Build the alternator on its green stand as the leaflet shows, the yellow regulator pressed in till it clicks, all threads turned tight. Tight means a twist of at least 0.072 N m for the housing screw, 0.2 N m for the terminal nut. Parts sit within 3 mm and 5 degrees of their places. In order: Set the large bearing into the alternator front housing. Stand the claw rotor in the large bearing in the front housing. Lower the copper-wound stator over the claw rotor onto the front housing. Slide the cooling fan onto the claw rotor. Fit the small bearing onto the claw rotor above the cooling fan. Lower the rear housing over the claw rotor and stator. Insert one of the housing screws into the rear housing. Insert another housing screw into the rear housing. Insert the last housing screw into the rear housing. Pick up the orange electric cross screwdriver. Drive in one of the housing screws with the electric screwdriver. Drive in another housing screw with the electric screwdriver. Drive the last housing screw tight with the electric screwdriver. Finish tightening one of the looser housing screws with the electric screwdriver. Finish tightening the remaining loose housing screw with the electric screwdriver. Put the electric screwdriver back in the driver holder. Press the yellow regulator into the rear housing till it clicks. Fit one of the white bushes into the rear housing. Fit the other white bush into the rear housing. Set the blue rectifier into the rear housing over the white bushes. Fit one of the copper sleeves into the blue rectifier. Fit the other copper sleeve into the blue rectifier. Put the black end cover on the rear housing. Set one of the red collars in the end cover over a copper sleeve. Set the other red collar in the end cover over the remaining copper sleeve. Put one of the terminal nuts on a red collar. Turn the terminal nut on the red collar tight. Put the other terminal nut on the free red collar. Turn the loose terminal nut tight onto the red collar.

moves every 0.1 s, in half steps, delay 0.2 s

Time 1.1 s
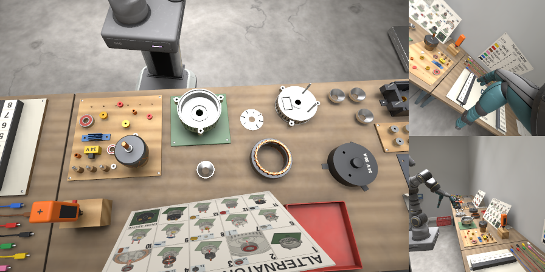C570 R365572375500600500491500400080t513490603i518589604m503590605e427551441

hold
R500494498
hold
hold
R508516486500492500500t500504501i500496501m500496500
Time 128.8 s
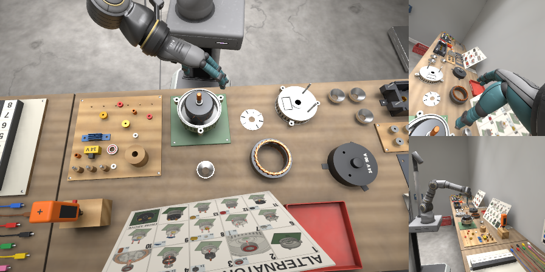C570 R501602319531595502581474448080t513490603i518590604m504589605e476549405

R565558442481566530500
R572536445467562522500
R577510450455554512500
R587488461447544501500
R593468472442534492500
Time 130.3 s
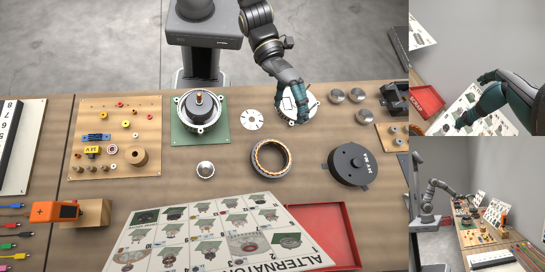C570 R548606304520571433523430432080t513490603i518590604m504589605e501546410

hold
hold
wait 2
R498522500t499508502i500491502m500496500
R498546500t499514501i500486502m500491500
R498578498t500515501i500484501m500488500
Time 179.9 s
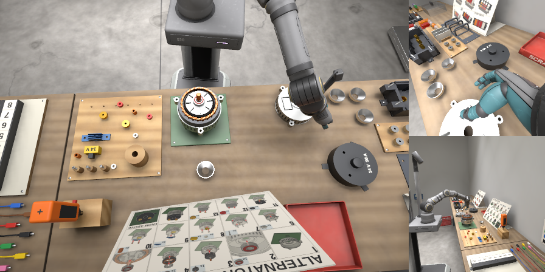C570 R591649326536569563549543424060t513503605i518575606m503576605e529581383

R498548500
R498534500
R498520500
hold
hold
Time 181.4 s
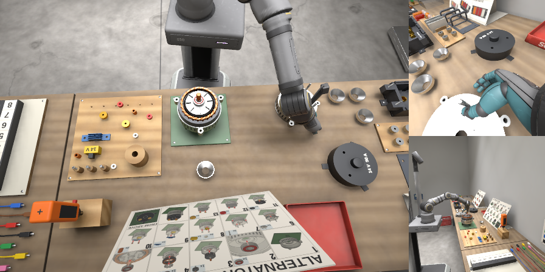C570 R591663326536569563549544425046t513508605i518567606m503566605e530588381

Ri500494500m500495500
Ri500494500m500495500
Ri500494500m500495500
Ri500494500m500495500
Ri500494500m500495500
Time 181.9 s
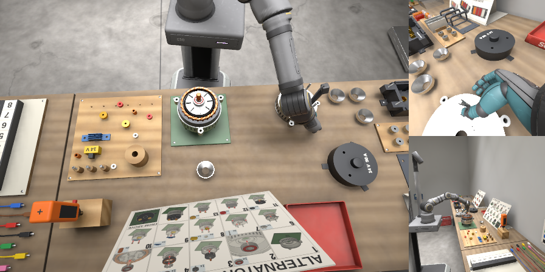C570 R591663326536569563549543425039t513507605i518559606m503558605e530588381

Ri500494500m500495500
Ri500493500m500495500
Ri500493500m500495500
Ri500493500m500500499
Ri500493500m500501500
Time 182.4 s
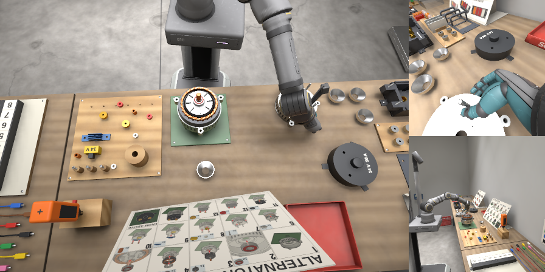C570 R591663326536569563549543425032t513507605i518550606m503552606e530588381

Rt500504499i500497498m500498499
Rt500511499i500495497m500495499
Rt501516499i499492496m500493498
Rt501515499
Rt502516498i499491497m501491497
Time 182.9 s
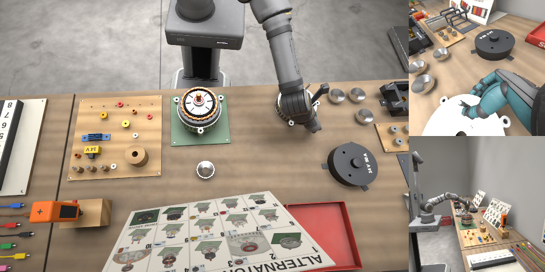C570 R591663326536569563549543425025t512509604i518543604m503551605e530588381

Rt503516498
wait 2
R498496500
R498494500
R498488500
R500484500
R500480500t505516498i499493497m499491496
R498480500
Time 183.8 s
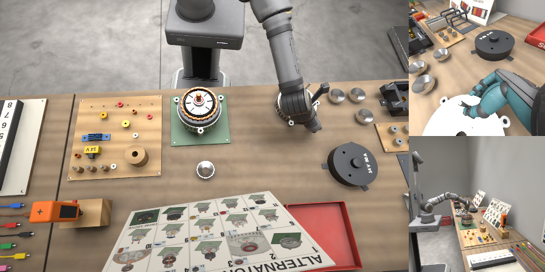C570 R591662326536569563549543424023t511510604i517542605m504549606e530587381

R498484500t507516498
hold
R498492500
hold
R496494499502500502500
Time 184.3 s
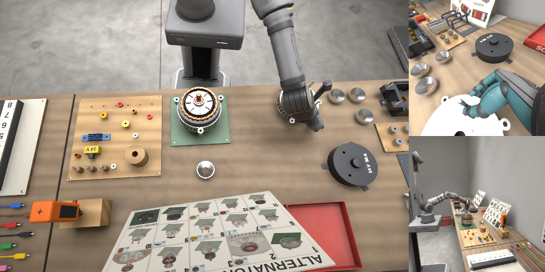C570 R591660326536569563549543424023t511510604i516542605m502549606e530586381

hold
hold
hold
R486496500502502502500
R474494500502504502500
R453492500502510502500
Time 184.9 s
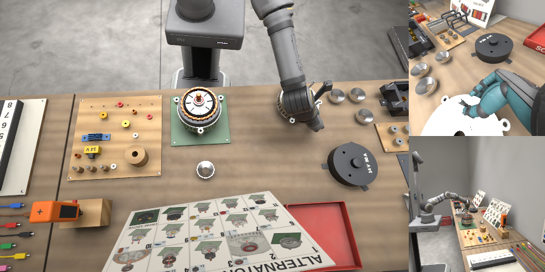C570 R591659326536569563549543424023t512510604i516542605m502549606e530586381

R437490499500518500500
R423490499500530500500
R415490500500540500500
R415490502502546502500
R419490504502550502500
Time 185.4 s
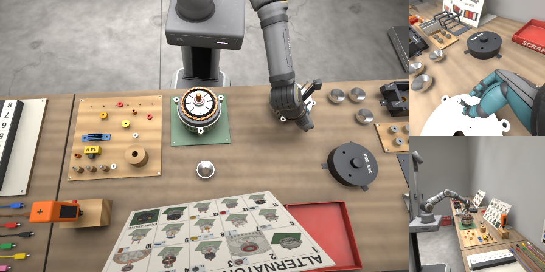C570 R584659325540569560544543421023t512510604i516542605m502549606e527578383

R425492503500552502500
R432492504500552500500
R436492503500552500500i501493498
R440492504502552500500
R444492503502554500500
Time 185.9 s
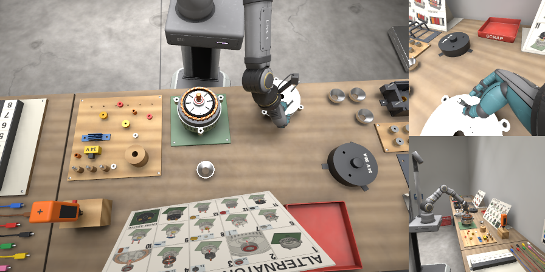C570 R567657325560569540511542410023t512510604i516542605m502549606e521565390

R448494505500554500500i499493497m501490495
R452494504500554500500
R452494506500552500500
R454494506500552500500
R454496506500552500500
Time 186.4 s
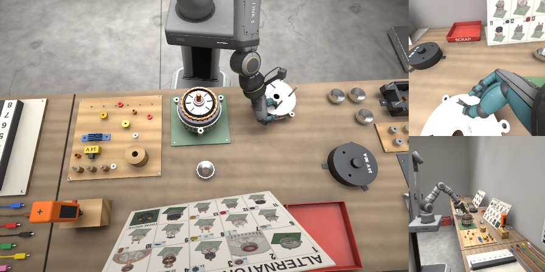C570 R557656324571569516479542411023t512510604i518542605m502549606e517558396

R459496507502550500500
R465494506502546500500
R470494505502540500500
R474492502500534500500
R465484498500526498500
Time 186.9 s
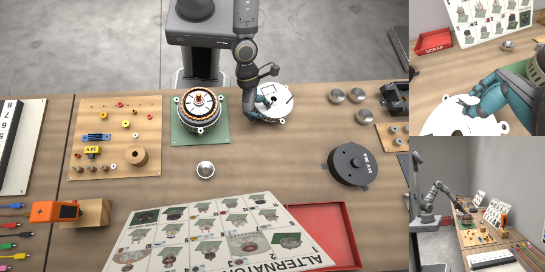C570 R547655324571569486446541427023t512510605i518542605m502549606e517554402

R456472493500520498500
R455458487502514498500
R461446484502512498500
R474434480502510498500
R482428479500510498500e431476512
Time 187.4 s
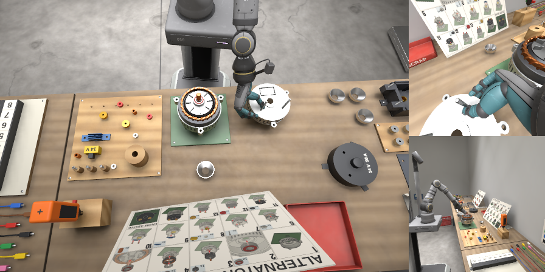C570 R540651323567569472432540438023t512510605i518542605m502549606e517552406

R488424480500508500500e448480517
R493424481500508500500e463484521
R494414475500510498500e465486520
R489404471502514498500e471488521
R479402471502514498500e476490524
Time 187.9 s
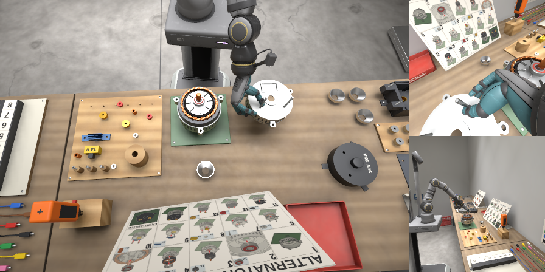C570 R536638319565569468429540443023t512510605i518542605m502549606e503546408

R462412478502514498500
R437434488500512498500
R413452499500512498500
R392470506
R378484511
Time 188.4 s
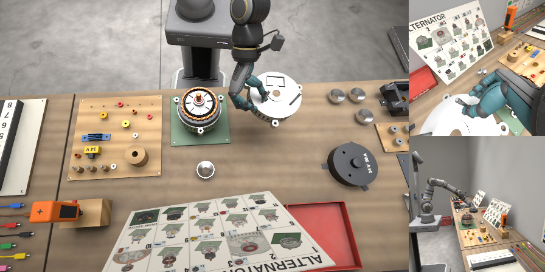C570 R532620313561569462423540450023t513510605i518542605m502549606e497544413

R374490513
R372492514m502490495
R375492515
R381496514
R393508512502500498500
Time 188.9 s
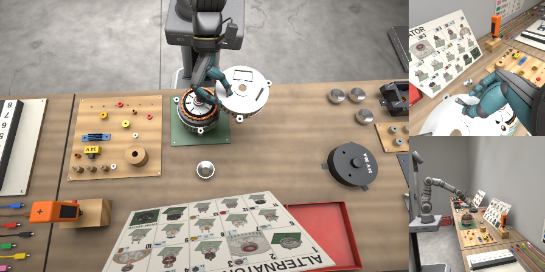C570 R506615315560569459421540453023t513510605i518542605m502549606e493542420

R408522510
R434538507
R456546505500500498500
R478546504
R488538502
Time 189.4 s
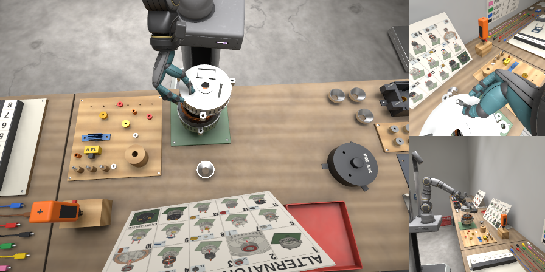C570 R485618317560569459422540453023t512510605i518542605m504549605e490542420

R496522501
hold
Rt506517498
hold
hold
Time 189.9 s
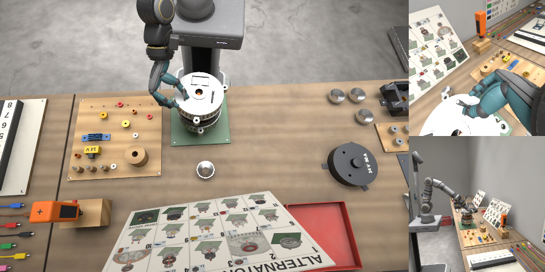C570 R482625318560569459422540453023t512510605i518542605m504549605e489543417

R498498500
hold
hold
R500498498502498498500
hold
R500498498501496496500
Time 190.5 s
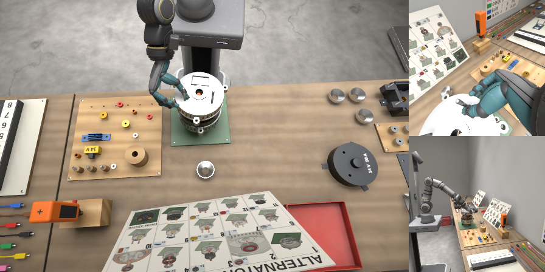C570 R482625318560569459422540453023t513510605i518542605m504548605e489543417

hold
R500500500501496496500
hold
R500500498500496498500
hold
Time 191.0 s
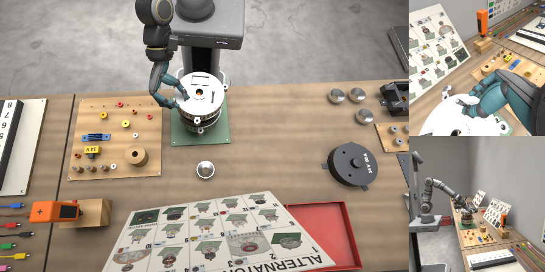C570 R482625317562568460423541451023t513510605i518542605m504548605e489543416

R498498498500496498500
R498498500502496498500
R500498500t507517498
R500498500502496498500
R500500498
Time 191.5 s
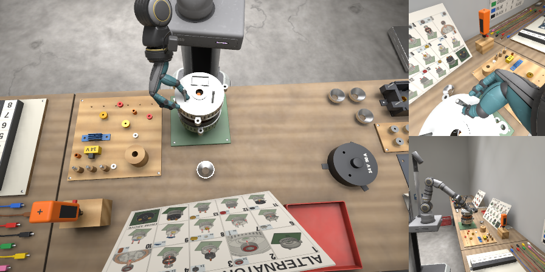C570 R482625317563568462425541449023t513510605i518542605m504548605e489543415

R498500498502496498500
hold
R498498500502496498500
R500498500
Rt504517497
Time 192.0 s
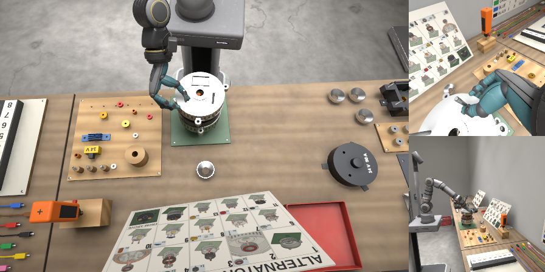C570 R483626317564568463426542447023t514510605i518543605m504548605e488544415

R500500498502498498500
R500500498502496498500
hold
R498498498499496496500
R498498500
